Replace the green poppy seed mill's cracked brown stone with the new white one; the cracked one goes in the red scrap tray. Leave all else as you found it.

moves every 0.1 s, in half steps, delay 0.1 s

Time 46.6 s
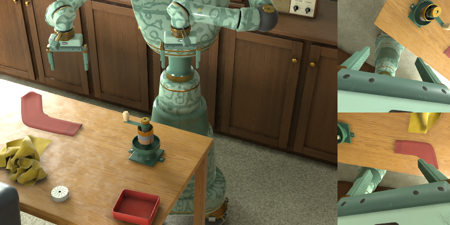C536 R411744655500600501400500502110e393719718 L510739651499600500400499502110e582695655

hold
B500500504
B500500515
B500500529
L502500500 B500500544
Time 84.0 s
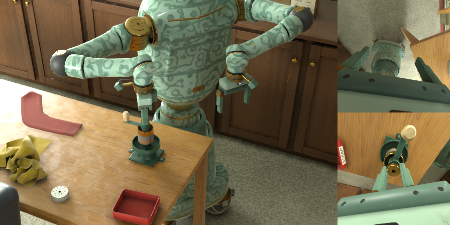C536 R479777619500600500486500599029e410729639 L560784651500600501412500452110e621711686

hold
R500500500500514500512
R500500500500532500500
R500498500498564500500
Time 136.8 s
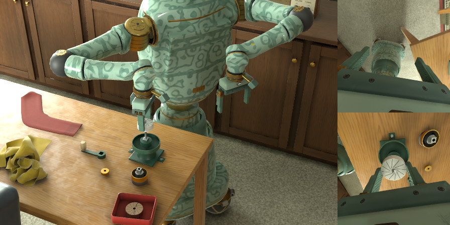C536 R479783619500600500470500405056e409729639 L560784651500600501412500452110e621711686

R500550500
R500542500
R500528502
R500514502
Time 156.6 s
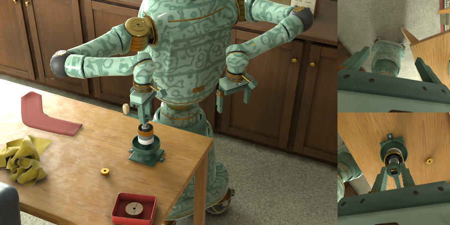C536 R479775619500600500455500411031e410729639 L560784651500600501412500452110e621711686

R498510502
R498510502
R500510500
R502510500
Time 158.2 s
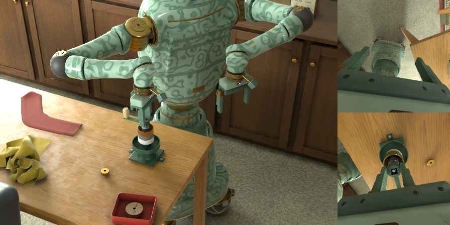C536 R479779619500600500455500411031e410730639 L560784651500600501412500452110e621711686

R500502502
R500502502
R500502504
R498500504
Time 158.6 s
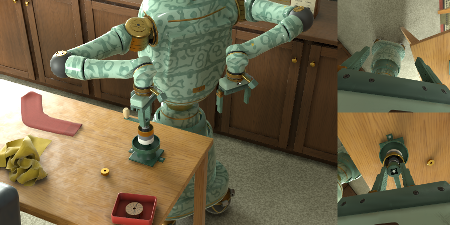C536 R479779619500600500455500411031e410730639 L560784651500600501412500452110e621711686

hold
R498500502
R498502500
hold
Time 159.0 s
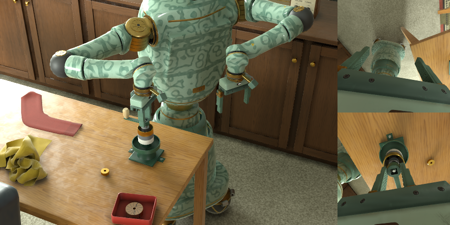C536 R479779619500600500455500411031e410730639 L560784651500600501412500452110e621711686

hold
R500500500
hold
R500500502
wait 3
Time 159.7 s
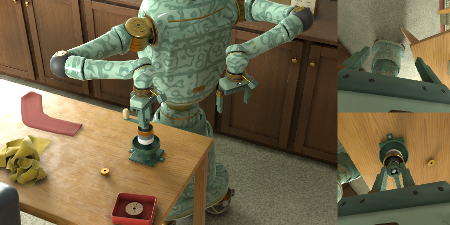C536 R479780619500600500455500411031e410730639 L560784651500600501412500452110e621711686

R500502502
R500506502
R500510500
R500510500
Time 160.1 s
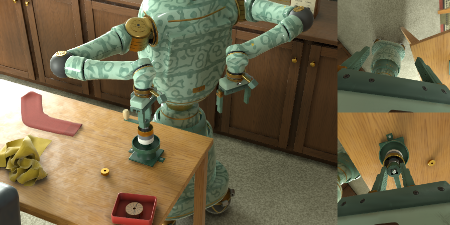C536 R479781619500600500455500411031e410730639 L560784651500600501412500452110e621711686

R500508502
hold
hold
R500498500500500500515
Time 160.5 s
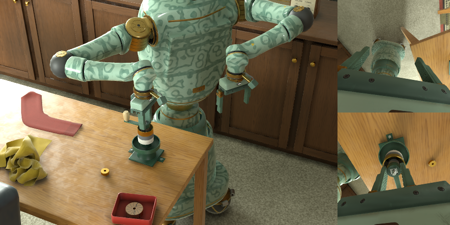C536 R479782619500600500455500411031e410730639 L560784651500600501412500452110e621711686

R500500500
hold
hold
R500492502
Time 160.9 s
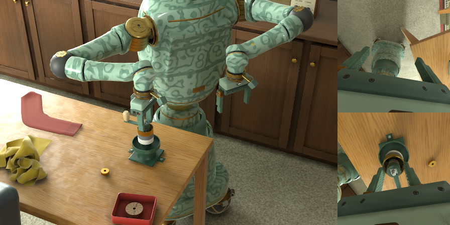C536 R479782619500600500455500411046e410730639 L560784651500600501412500452110e621711686

R500464502
R496436500500498500500
R481436489500486500500
R462458475500474502500
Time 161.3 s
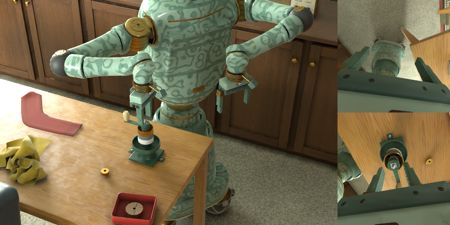C536 R479773619501600500456500410046e410729639 L560784651500600501412500452110e621711686

R446488464500466502500
R437514459500462500500
R435530457500462500500
R437538459500462500500
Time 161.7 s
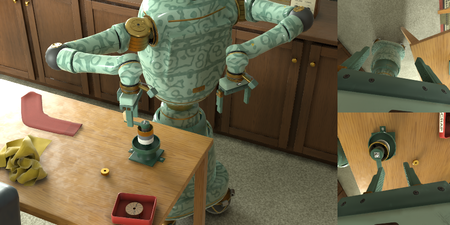C536 R467773611500600501480501402046e405726645 L560784651500600501412500452110e621711686

R441546460498460502500
R443550462498460502500
R446556464498462500500
R450560466498462500500
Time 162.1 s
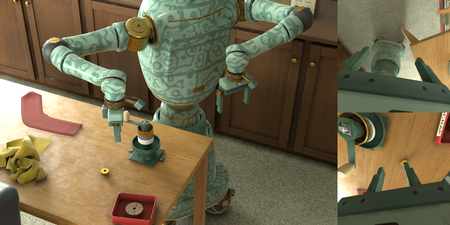C536 R455783603500600501508501400046e402723651 L560784651500600501412500452110e621711686

R456564471498460500500
R462568473500460500500
R469574480500462500500
R475576484498462502500
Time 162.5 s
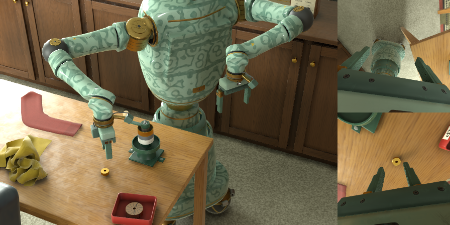C536 R446797596500600501535501406046e401724651 L560784651500600500412500452110e621711686

R487566491498468502500
R494548496498476500500
R498526500
R502508502500496500500
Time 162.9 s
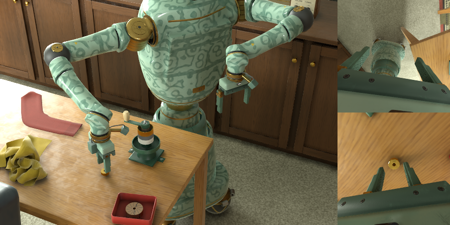C536 R443809595500600500554500416046e403727649 L560784651500600501412500452110e621711686

R502500502
hold
R500502500498500500496
R500522498
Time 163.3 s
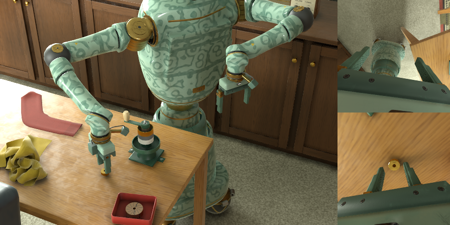C536 R443810595500600500554500416046e403727648 L560784651500600501412500452110e621711686

R502538498
R502530498
hold
R500500502500500500500
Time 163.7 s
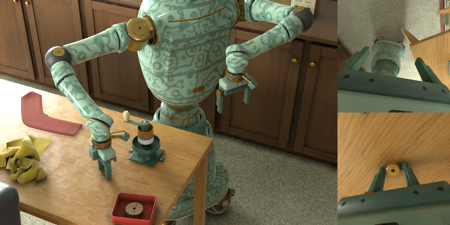C536 R443816594500600500554500416042e404729647 L560784651500600501412500452110e621711686

hold
hold
hold
R500498500500500500475
hold
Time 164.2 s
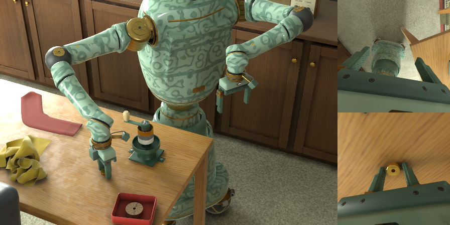C536 R443816594500600500554500416042e404729647 L560784651500600501412500452110e621711686

hold
hold
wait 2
R500486502
R500468502500498500500
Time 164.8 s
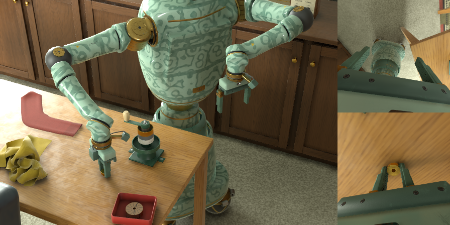C536 R443815594500600500554500416029e404729647 L560784651500600501412500452110e621711686

R506440506500484500500
R513416511500468500500
R523408518500462500500
R532410524500460500500
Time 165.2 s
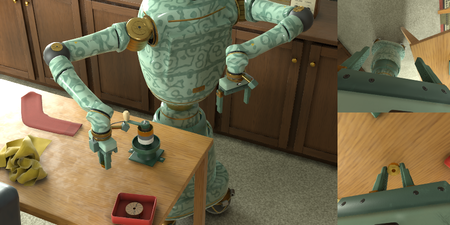C536 R444804595500600500564500423029e402726650 L560784651500600501412500452110e621711686

R544416531502460500500
R550422536502460500500e498502500
R557430540502458500500
R561434542500458500500
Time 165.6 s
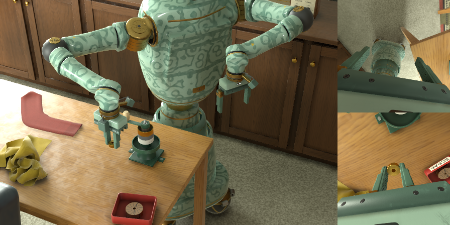C536 R453786601500600500583500444029e401723652 L560784651500600501412500452110e621711686

R565440547500460500500
R571448549502460500500
R575460551502460500500
R575474551502460500500
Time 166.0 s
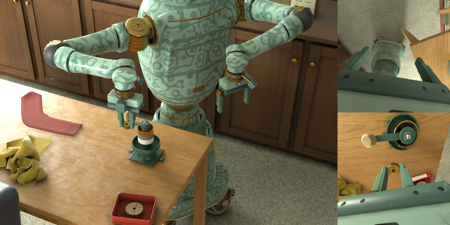C536 R466774610500600500596500471029e404725647 L560784651500600501412500452110e621711686

R559498540500466500500
R538518527500476500500
R519518515502488498500
hold
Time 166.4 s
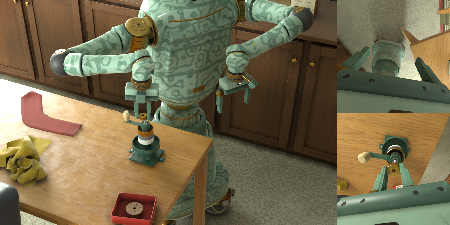C536 R478773619499600500600501495029e410729639 L560784651500600501412500452110e621711686

hold
hold
R500500500
R500504500
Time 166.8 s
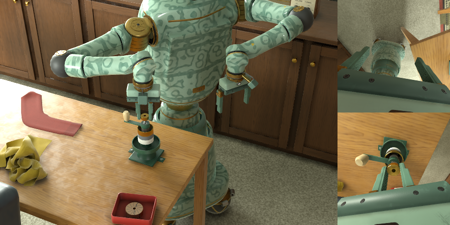C536 R479774619500600500600500496029e410729639 L560784651500600501412500452110e621711686

R500508502
R500508502
R500508502
R500508502
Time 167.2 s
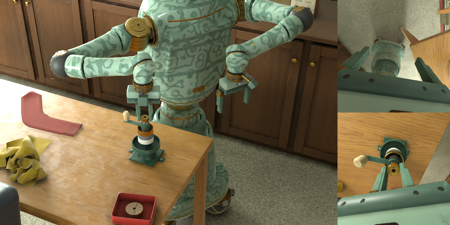C536 R479775619500600500600500496029e410729639 L560784651500600501412500452110e621711686

R500506500
hold
hold
hold
R498502502500540500500
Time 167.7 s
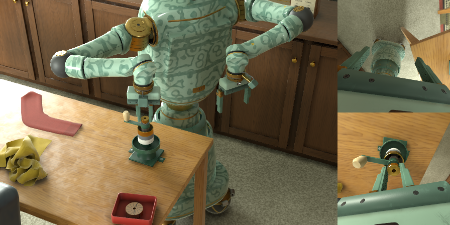C536 R479776619500600500600500496029e410730639 L560784651500600500412500452110e621711686

R500502502500582500500
R500502502500602500500
R500502502500604500500
R500502502500604500500
